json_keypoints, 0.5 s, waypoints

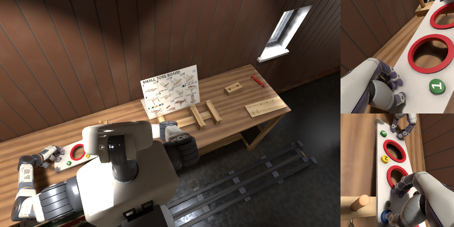R 436 63 141, 2 -31 -95, 60 77 -24, 38, tips 14 19 124, 24 72 125, 6 72 125, -10 40 66, -22 39 60. L 528 341 39, -3 -29 -96, -80 58 -15, 14, tips 16 -32 124, 21 -61 125, 4 -62 125, -12 -62 121, -27 -64 109. Base. Camera -194 0 1362, 48 -27 -84, -41 -91 6
{"right": {"points": [433.8, 99.7, 254.7, 418.2, 40.5, 147.5, 453.3, 85.2, 133.6], "thumb": [13.6, 18.7, 124.0], "index": [23.8, 72.1, 125.1], "middle": [5.9, 72.3, 125.3], "ring": [-10.0, 40.4, 66.1], "little": [-21.6, 38.7, 59.8]}, "left": {"points": [531.4, 376.3, 154.1, 514.0, 351.0, 36.8, 541.5, 331.1, 42.1], "thumb": [15.5, -32.3, 124.2], "index": [21.0, -61.4, 125.2], "middle": [3.7, -61.8, 125.0], "ring": [-12.5, -61.6, 121.4], "little": [-27.1, -64.1, 108.8]}, "base": [0.0, 0.0, 0.000]}

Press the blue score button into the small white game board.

{"right": {"points": [435.3, 97.3, 245.5, 422.9, 43.8, 136.5, 449.3, 77.8, 125.9], "thumb": [17.6, 25.7, 124.3], "index": [23.7, 72.2, 125.1], "ring": [-10.0, 40.5, 66.2], "little": [-21.4, 38.7, 59.9]}, "left": {"points": [530.7, 375.3, 151.5, 512.1, 350.6, 34.2, 541.1, 329.4, 39.6], "thumb": [16.9, -29.9, 124.4], "index": [21.0, -61.7, 125.3], "middle": [3.5, -61.8, 125.6]}, "base": [0.0, -0.1, 0.000]}
